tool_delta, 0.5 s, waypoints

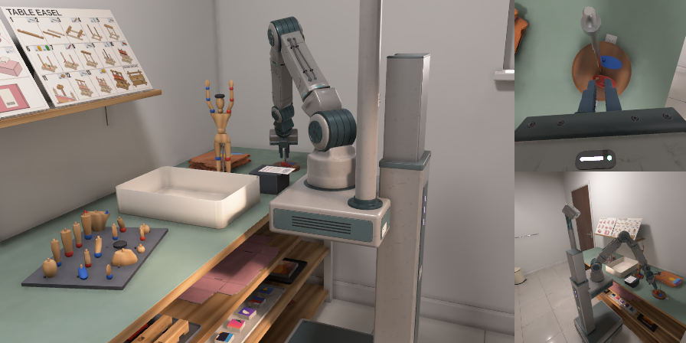R 96 494 1981, 4 87 50, 100 0 -8, 13. Base. Camera 564, -1 27 96, 100 3 0

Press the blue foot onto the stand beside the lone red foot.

R387428364510499480500 B500500500
